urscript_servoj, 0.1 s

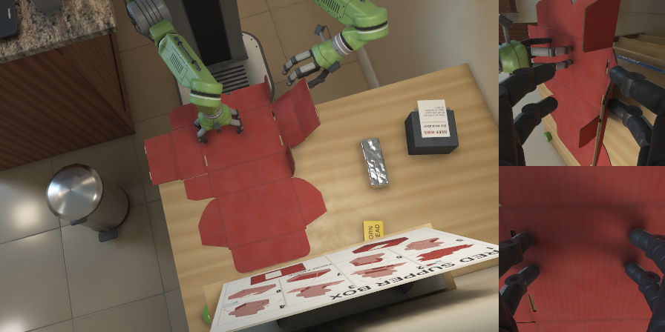R joints -18 5 46 49 43 -123 -29, 534 -49 17, 1 1 -100, 0 100 1, 90, tips 18 -53 147, 18 53 147, -18 53 146, -18 -53 146. L joints 25 -8 75 31 109 -147 -40, 496 201 139, 3 -76 -65, -2 65 -76, 50, tips 18 33 147, 18 -33 147, -18 -33 147, -18 35 147. Torso joints 771. Base. Camera 1058 0 1253, -30 0 -95, 26 96 -8
servoj([-0.3112, 0.0920, 0.7952, 0.8551, 0.7508, -2.1495, -0.5123]) # right
rq_move(73) # right
set_thumb([0.018, -0.053, 0.147]) # right
set_index([0.018, 0.053, 0.147]) # right
set_middle([-0.018, 0.053, 0.146]) # right
set_ring([-0.018, -0.053, 0.146]) # right
servoj([0.4417, -0.1405, 1.3099, 0.5326, 1.9005, -2.5725, -0.7012]) # left
rq_move(153) # left
set_thumb([0.018, 0.033, 0.147]) # left
set_index([0.018, -0.033, 0.147]) # left
set_middle([-0.018, -0.033, 0.147]) # left
set_ring([-0.018, 0.035, 0.147]) # left
set_torso([0.771])
set_base([0.000, 0.000, 0.0000])

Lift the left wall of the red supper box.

servoj([-0.3126, 0.0963, 0.7714, 0.8506, 0.7317, -2.1252, -0.5255]) # right
rq_move(72) # right
set_thumb([0.018, -0.053, 0.146]) # right
set_index([0.018, 0.054, 0.147]) # right
set_ring([-0.018, -0.052, 0.147]) # right
servoj([0.3500, -0.2262, 1.4073, 0.5816, 1.8934, -2.5185, -0.6289]) # left
rq_move(154) # left
set_index([0.018, -0.034, 0.147]) # left
set_ring([-0.018, 0.031, 0.147]) # left
